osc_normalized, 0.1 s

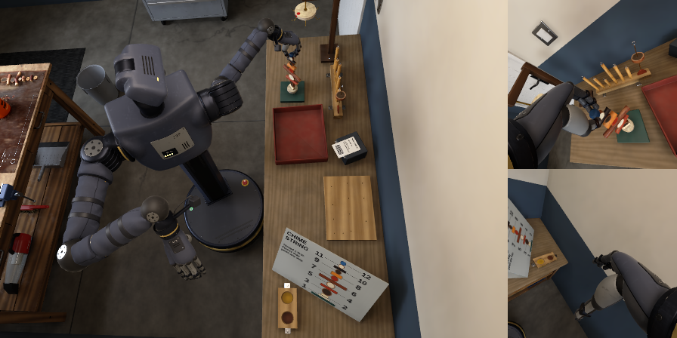R 497 -75 1362, 0 0 -100, 100 0 0, 96, tips 15 -12 123, 21 106 124, 4 106 125, -13 107 122, -28 104 102. L -227 631 1094, -1 -1 -100, -16 -99 1, 14, tips 15 -31 124, 24 -60 125, 6 -61 125, -10 -41 57, -21 -41 52. Camera 783 125 2424, -39 7 -92, 43 90 -12

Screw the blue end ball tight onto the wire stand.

[0.000, 0.000, 0.000, 0.000, 0.000, 0.000, -1.00, 0.000, 0.000, 0.000, 0.000, 0.000, 0.000, 0.000, 0.000, 0.000, 0.000, 0.000, 0.000, 0.000, 0.000, 0.000, 0.000, 0.000, 0.000, -0.010, -0.005, -0.298, 0.99, 0.000, 0.000, 0.000, 0.000, 0.000, 0.000, 0.000, 0.000, 0.000, 0.000, 0.000, 0.000, 0.000, 0.000, 0.000]
